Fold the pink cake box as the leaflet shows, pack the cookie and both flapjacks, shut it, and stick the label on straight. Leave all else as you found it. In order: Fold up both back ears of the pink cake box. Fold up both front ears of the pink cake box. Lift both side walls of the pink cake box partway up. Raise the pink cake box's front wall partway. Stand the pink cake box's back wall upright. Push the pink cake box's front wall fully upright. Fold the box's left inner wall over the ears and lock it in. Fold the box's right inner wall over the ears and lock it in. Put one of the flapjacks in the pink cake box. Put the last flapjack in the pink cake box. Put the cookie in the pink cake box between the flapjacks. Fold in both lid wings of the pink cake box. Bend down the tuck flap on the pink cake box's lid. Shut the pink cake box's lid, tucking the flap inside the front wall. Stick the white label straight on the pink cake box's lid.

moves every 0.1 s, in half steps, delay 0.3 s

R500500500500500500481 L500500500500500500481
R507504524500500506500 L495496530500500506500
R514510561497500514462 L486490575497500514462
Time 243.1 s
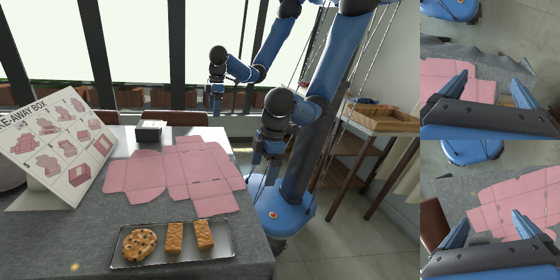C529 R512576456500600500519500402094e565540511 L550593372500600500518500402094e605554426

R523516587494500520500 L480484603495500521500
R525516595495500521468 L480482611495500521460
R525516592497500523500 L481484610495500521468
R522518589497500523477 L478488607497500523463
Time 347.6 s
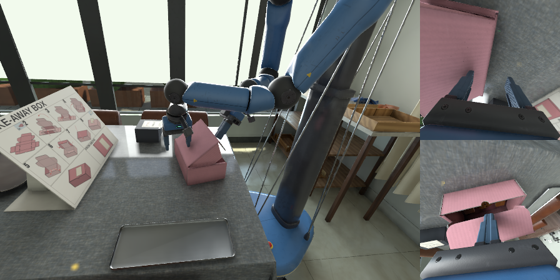C529 R515593424452580464544486411000e582542514 L478596410496597525406505465070e560534394

R500506500 L507512502
R507510502 L507516502
R513510507 L507516502
R526498518500502500500 L506518501
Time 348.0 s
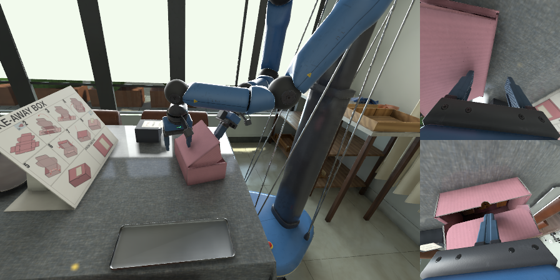C529 R513595423452580464544486411000e582543513 L478596410496597525406505465070e560534394

R534484534497506500510 L506518501
R516482563496512495507 L506520501
R493486586497516492510 L504516502498500501489
R478488593499512496500 L503490500
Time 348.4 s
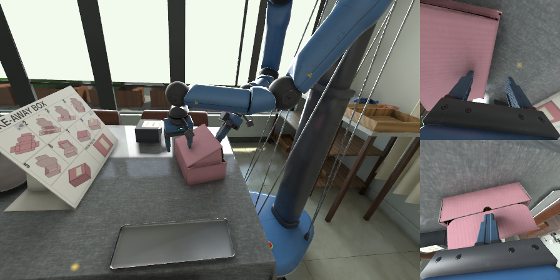C529 R517596426451580464543486411000e583541519 L479598410497597525406506466070e561534394

R470490592501504502512 L506470501500500503475
R463492587504500505500 L527470509493500501500
R461492581508500507504 L550482519487500500471
R461494568511500507500 L561488524484500499500
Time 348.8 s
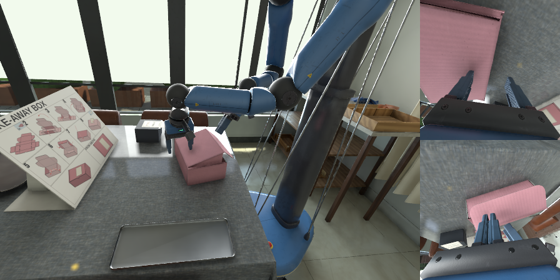C529 R515593445451581467535483408006e598536524 L480598411497597525406506465066e562535394

R462496555512498506504 L561490524483500498484
R462498539517492509500 L561490524485500497500
R463502531524486514504 L561492524485500497484
R463502524531478517500 L560492522484500495500
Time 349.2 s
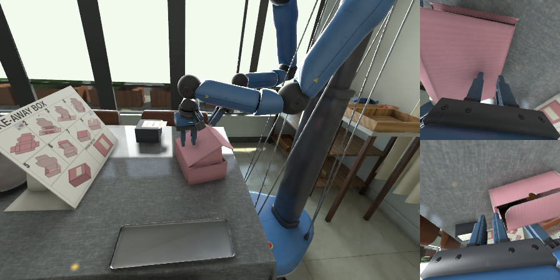C529 R507591461448580471536490407021e608535514 L491593415497599515406502465023e573540397

R465500520537470519503 L557498522485498497500
R463500518544466521500 L535536513
R461500515546464523505 L514574505498500497500
R459502512544462521500 L502566499
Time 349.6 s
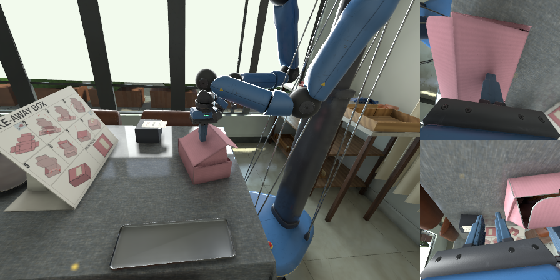C529 R499591467443579479549512414028e605537510 L504591420499600503407500464000e583542399

R453502511543464520505 L496532498500500500500
R449504512539468521500 L496492498
R446508512536472520506 L495468494501500502500
R439512509537472519500 L471458472511500504500
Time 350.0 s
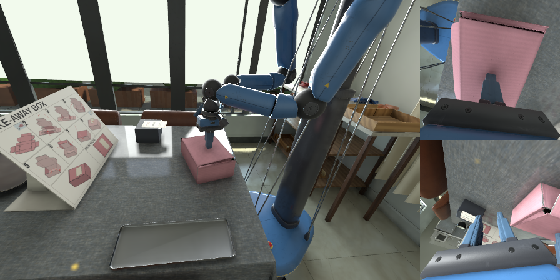C529 R490592471435575488565547440038e601539509 L508602421500600500407500464000e584543399

R434518506536472517500 L448464449518500507500
R427524503535472519500 L438468439519500508500
R424526500535472519500 L441472440519500508500
R440522501528478514500 L453478453515500506500
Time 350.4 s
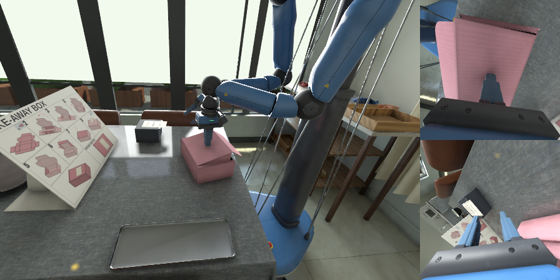C529 R477594473426567492566570473044e593542504 L503595417498600505407500464000e582542397

R460514501517486509500 L470484470511500504500
R483506501509492505500 L487492487
hold
hold
